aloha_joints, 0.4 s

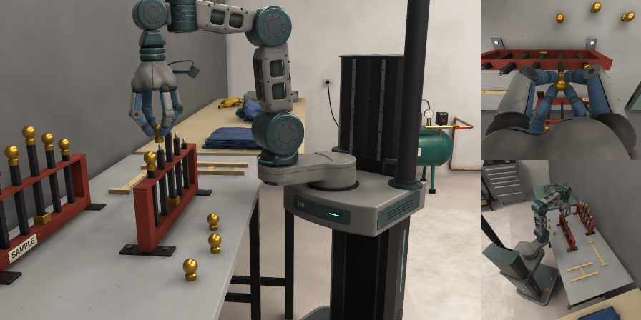R joints 24 1 -2 93 -5 89 -14, 495 -197 258, 0 0 -100, 99 -12 0, 21, tips 0 -20 156, 21 0 156, 0 21 157, -19 0 157. Torso joints 533. Base. Camera 1070 697 452, -66 -70 -26, -72 69 -3
[0.427, 0.018, -0.043, 1.629, -0.080, 1.555, -0.243, 0.13, 0.000, -0.020, 0.156, 0.021, 0.000, 0.156, 0.000, 0.021, 0.157, -0.019, 0.000, 0.157, 0.533, 0.000, 0.000, 0.000]

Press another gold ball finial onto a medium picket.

[0.428, 0.004, -0.051, 1.678, -0.015, 1.512, -0.290, 0.04, 0.000, 0.005, 0.141, -0.018, 0.000, 0.128, 0.000, -0.020, 0.127, 0.019, 0.000, 0.128, 0.533, 0.000, 0.000, 0.000]
